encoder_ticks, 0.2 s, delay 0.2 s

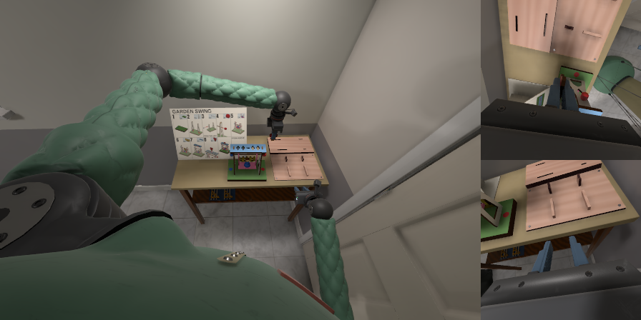R joints -10 13 -18 121 11 -57 -3, 615 -99 62, 70 32 -64, 42 -91 0, 33. L joints 82 37 -99 98 81 -76 -3, 782 119 213, 1 -1 -100, -91 -41 0, 6. Torso joints 872. Base. Head 23 52. Camera 131 31 818, 56 24 -79, 39 -92 0
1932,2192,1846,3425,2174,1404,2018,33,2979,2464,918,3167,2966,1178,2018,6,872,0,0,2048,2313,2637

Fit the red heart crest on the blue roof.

1932,2192,1846,3425,2174,1403,2019,33,3003,2577,923,3305,2967,1149,2034,0,871,0,0,2048,2311,2636
